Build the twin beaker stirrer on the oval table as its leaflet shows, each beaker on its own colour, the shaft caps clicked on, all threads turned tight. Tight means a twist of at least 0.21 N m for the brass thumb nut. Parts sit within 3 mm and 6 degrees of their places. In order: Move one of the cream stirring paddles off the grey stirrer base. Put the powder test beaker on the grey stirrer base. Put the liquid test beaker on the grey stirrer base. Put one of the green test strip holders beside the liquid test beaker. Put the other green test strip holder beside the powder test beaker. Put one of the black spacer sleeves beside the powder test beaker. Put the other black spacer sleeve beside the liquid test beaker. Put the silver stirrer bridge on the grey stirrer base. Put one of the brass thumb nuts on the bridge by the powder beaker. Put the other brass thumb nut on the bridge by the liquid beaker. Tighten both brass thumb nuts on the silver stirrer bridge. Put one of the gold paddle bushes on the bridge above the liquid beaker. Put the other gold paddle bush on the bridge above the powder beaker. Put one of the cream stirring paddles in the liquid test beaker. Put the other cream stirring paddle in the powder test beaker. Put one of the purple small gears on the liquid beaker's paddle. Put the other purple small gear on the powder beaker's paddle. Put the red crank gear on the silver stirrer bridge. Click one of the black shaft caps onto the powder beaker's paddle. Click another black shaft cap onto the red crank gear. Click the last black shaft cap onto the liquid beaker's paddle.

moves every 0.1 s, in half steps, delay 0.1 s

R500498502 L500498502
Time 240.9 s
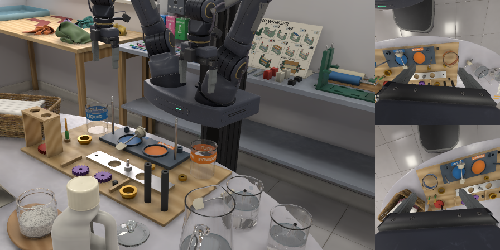C524 R429594586500600500570500428110e441516662 L509595536500600500570500428110e563513588

B503504506
B511514519
B521528536
B528537547
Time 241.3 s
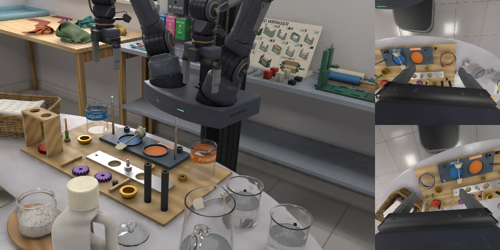C524 R433594576500600500573500432110e441516651 L515595530500600500573500432110e567513584

B529539550
B525532543
B515520527
hold
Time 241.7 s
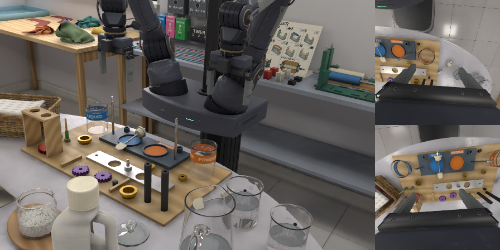C524 R447594548500600501581501441110e445516625 L533595512500600501581501441110e577513574

hold
hold
hold
hold
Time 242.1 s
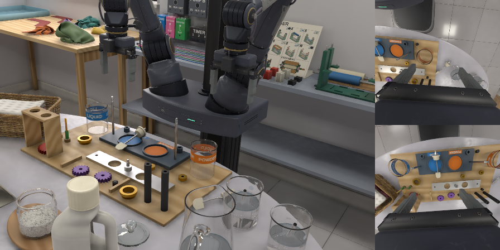C524 R446594549500600500581500441110e445516625 L533595513500600500581500441110e578513574

hold
hold
R507526512500500500487
R513556519500500500465
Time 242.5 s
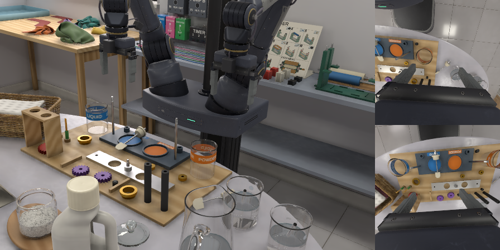C524 R447596549500600500581500441110e445516625 L533595513500600500581500441110e578513574

R518586529500498500500
R522602533500498500460
R525608536500498500463
R525608536498498500460
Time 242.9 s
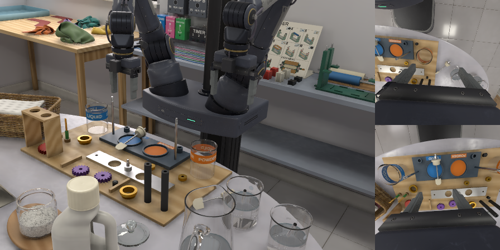C524 R451616556500600501582501442061e444517622 L533595513500600500581500441110e578513573

R527608536498498500470
R525606536500498500472
R520588531
R516564523
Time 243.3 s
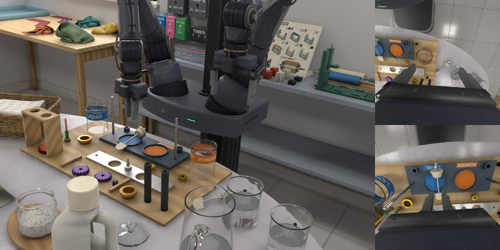C524 R456638562500600501582501443019e445521613 L533595513500600500581500441110e578513573

R509534513
hold
hold
hold
hold
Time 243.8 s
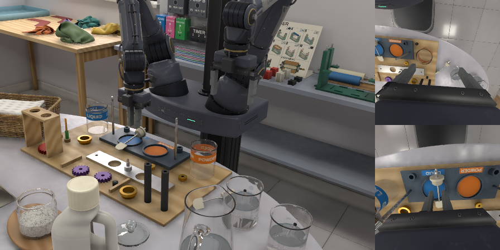C524 R457643564500600500582500443019e445522611 L533595513500600500581500441110e578513574

hold
hold
R500498502
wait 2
R500498502
R500502502
R500528500498500500500
R500554500
R500560500
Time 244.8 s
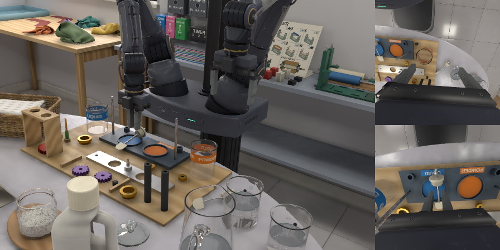C524 R457648564500600500582500443019e446525606 L533595513500600500581500441110e578513573

R500548500
R500528502
hold
hold
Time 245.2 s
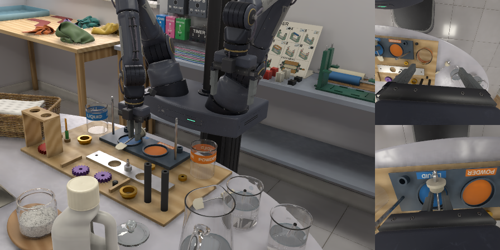C524 R457655564500600500582500443019e446528601 L533595513500600500581500441110e578513574

R500498502500500500481
hold
hold
hold
hold
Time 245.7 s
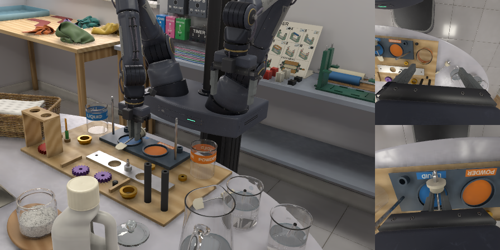C524 R457655564500600500582500443008e446528601 L533595513500600500581500441110e578513574

hold
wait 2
R496478498498494498500
R492458495498486496500
R483456489496466494500
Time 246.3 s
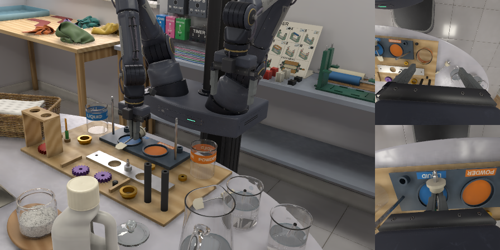C524 R457652563501600499584499446005e444526604 L533595513500600500581500441110e578513574

R477468482495444490500
R470478478495432488500
R468484476495430488500
R468488476497430488500
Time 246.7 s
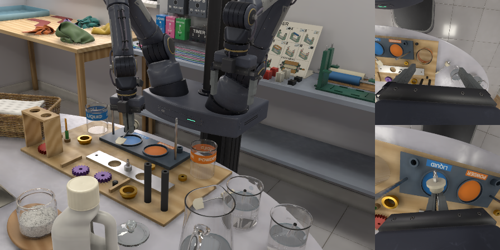C524 R452646559508600498598492482005e432529610 L533595513500600500581500441110e578513574

R468494476499428486500
R468504478501428486500
R469512480501428486500
R469522480503430488500
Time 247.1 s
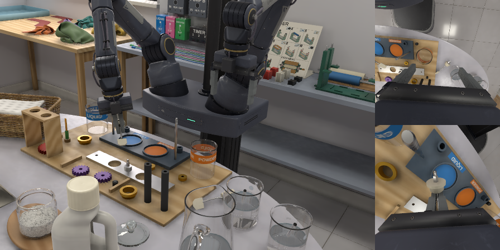C524 R445646554518598505593482532005e420539609 L533595513500600500581500441110e578513574

R467532480505430490500
R471540484505438492500
R477542488506450494500
R487540493502470496500
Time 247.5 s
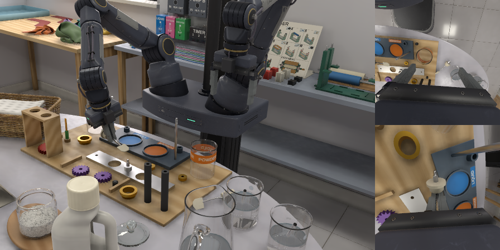C524 R439653550520596517567473569005e415552601 L533595513500600500581500441110e578513574

R494536498500488498510e489536485
R498522502500498500504
hold
hold
